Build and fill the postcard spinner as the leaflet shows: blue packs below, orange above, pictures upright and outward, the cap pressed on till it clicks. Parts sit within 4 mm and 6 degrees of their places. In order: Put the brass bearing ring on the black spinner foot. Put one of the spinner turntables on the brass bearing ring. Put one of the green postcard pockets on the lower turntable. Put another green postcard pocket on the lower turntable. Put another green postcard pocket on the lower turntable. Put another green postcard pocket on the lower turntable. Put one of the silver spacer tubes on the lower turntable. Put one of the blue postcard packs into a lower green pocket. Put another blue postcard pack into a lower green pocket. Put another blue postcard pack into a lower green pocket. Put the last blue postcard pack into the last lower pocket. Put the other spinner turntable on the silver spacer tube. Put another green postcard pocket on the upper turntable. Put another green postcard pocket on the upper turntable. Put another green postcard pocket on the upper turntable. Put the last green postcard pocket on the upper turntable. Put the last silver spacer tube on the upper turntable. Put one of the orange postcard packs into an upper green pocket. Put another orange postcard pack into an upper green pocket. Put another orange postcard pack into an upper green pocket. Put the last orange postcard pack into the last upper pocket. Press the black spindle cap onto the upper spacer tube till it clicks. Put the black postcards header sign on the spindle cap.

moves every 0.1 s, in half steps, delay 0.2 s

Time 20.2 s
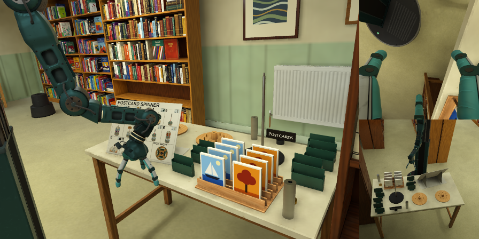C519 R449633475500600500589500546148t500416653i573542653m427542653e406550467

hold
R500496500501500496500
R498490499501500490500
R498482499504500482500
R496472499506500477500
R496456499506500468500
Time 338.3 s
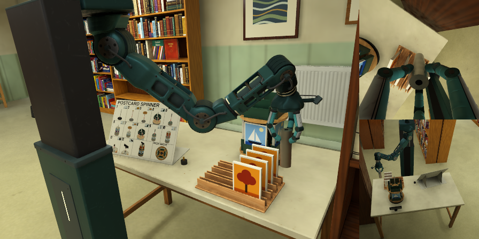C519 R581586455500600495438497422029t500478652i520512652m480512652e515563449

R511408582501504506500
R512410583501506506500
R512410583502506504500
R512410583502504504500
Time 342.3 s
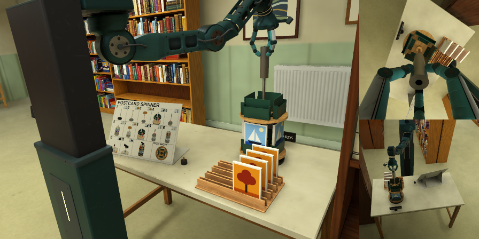C519 R587530534500600501434501425029t500478652i520512652m480512652e526509495

R498550499
R500556500
R500562500
R500562500
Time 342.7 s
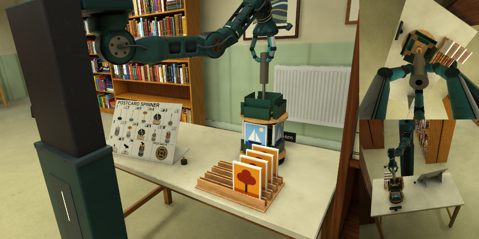C519 R587541534500600501434501425029t500478652i520512652m480512652e526518495

R498556499500498500500
R498546499500496500500
R500540500500488500500
R500536500500478500500
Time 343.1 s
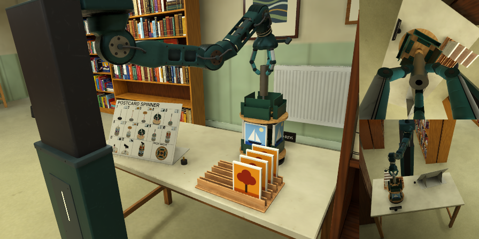C519 R587553534500600501436500423029t500478652i520512652m480512652e524527494

R498530499500476500500
R498520499500480500500
R500510500
hold
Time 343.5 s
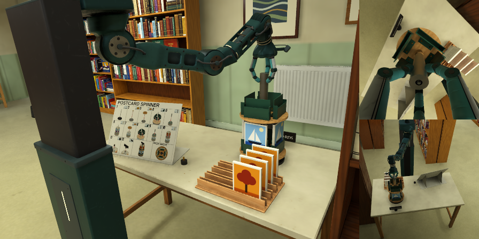C519 R587559534500600500448500414029t500478652i520512652m480512652e524530492

hold
hold
R498498499
R498502499
R498506499
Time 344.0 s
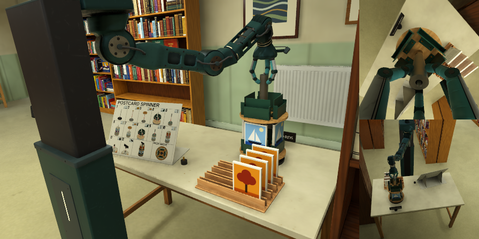C519 R587559534500600500448500414029t500478652i520512652m480512652e524530492

R500506500
R500506500
R498506499
R498504499
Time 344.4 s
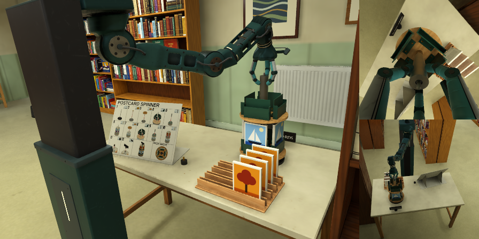C519 R587561534500600500448500414029t500478652i520512652m480512652e524531492

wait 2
R500504500t500508497i490495496m510494496
R500502500t500503499i496498499m503498499
Rt500499500i501500500m499500500
Rt500499500i501501500m499501500
Rt500498500i502501500m499501500
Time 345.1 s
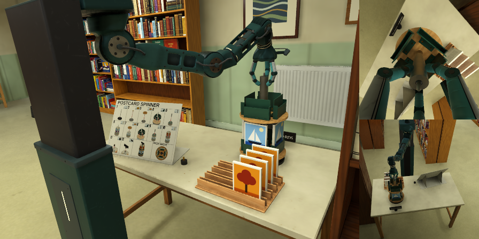C519 R587561534500600500448500414031t500477652i521512652m479512652e524532492

Rt500498500i502501500m498501500
Rt500494500i505503500m495503500
Rt500490500i508504500m492505500
hold
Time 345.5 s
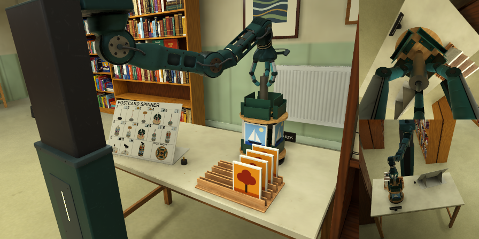C519 R587561534500600500448500414037t500474653i523513652m477513652e524532492

hold
hold
R500484500
R500464500t500503500i497499500m502499500
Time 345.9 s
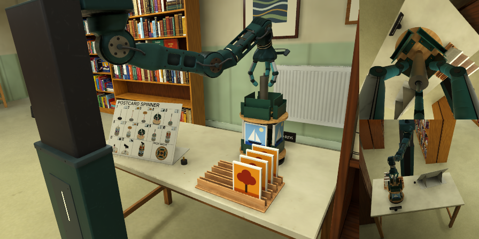C519 R587561534500600500448500414053t500465653i530517652m470517652e524532492

R500442500t500505500i496497500m504498500
R499428497t500505500
R497420486495502497500t500505500i496497500m504498500
R497426472489504491500t500505500i496498500m504498500
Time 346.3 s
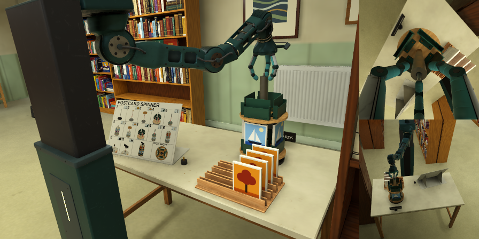C519 R587551534500600500448500414045t500469653i527515652m472516652e525525493

R497460455482508481500t500501500i499499500m501500500
R498500438478510471500t500504498i495497498m505497498
R495538432476510465500t500501500i499499500m502499500
R492560432475508462500t500503499i497498499m503498499
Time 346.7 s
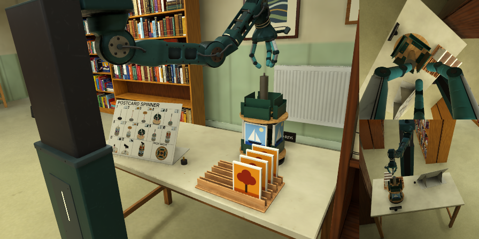C519 R587543522516598487443499418036t500474652i522513652m477514652e524528493

R484580430473506461500t500505499i494497498m505497498
R480590425473506461500t500499501i501500501m500500501
R477596422472504462500t500498501
R474596423472504462500
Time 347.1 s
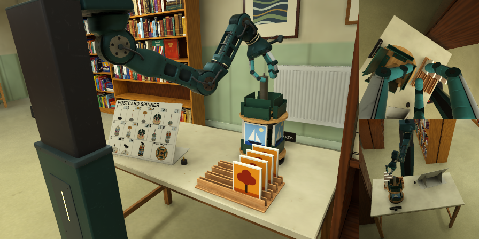C519 R584559507542586469439501421030t500476652i520511651m479512651e513555490

R469596424471504464500
R464594428470502466500
R461598436472502470500
R460598447476502472500
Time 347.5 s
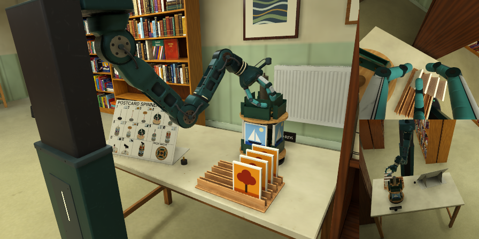C519 R579576492559567455438501421035t500474652i522513653m478513653e491580479

R470592466483500479500
R481582482489498488500
R493562493
R497542498498500499500
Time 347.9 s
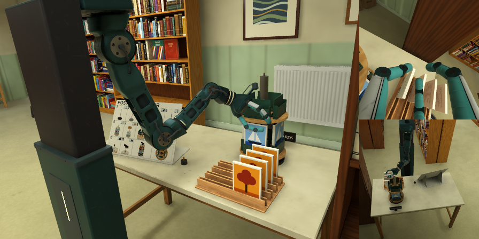C519 R573594484568551447438500421035t500474652i522513653m478513653e471590469

R500520500
hold
hold
R501494496504502505500
